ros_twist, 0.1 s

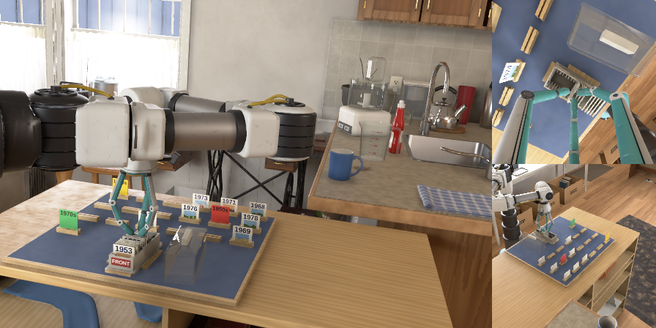R 278 -441 78, 1 -1 -100, -72 70 -2, 17, tips 0 -17 199, 11 7 198, -11 7 198. Base. Camera -772 -22 561, 80 -54 -27, -54 -84 8

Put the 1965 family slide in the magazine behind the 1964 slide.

twist: {linear: {x: -0.001, y: 0.000, z: 0.005}, angular: {x: 0.00, y: 0.00, z: 0.00}}
gripper: {position: 0.028}
thumb: {thumb_x: 0.000, thumb_y: 0.000, thumb_z: 0.000}
index: {index_x: 0.000, index_y: 0.000, index_z: 0.000}
middle: {middle_x: 0.000, middle_y: 0.000, middle_z: 0.000}
cmd_vel: {linear: {x: 0.000, y: 0.000}, angular: {z: 0.00}}
